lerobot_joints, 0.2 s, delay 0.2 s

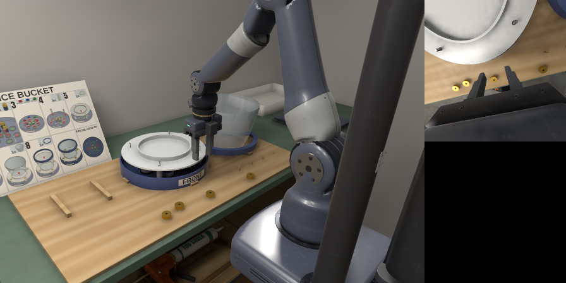R joints 2 30 102 1 48 -2, 447 -10 121, 0 1 -100, 0 -100 -1, 44. Torso joints 549. Base. Camera -206 607 583, 64 -64 -42, -69 -72 4
{"j1.pos": 1.7, "j2.pos": 30.4, "j3.pos": 101.9, "j4.pos": 0.6, "j5.pos": 47.7, "j6.pos": -2.3, "grip.pos": 40, "t1.pos": 548.8, "forward.pos": 0.0, "left.pos": 0.0, "turn_left.pos": 0.0}

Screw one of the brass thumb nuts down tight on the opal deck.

{"j1.pos": -2.4, "j2.pos": 28.8, "j3.pos": 115.4, "j4.pos": 0.6, "j5.pos": 35.8, "j6.pos": 1.8, "grip.pos": 40, "t1.pos": 548.7, "forward.pos": -0.2, "left.pos": 0.0, "turn_left.pos": 0.0}
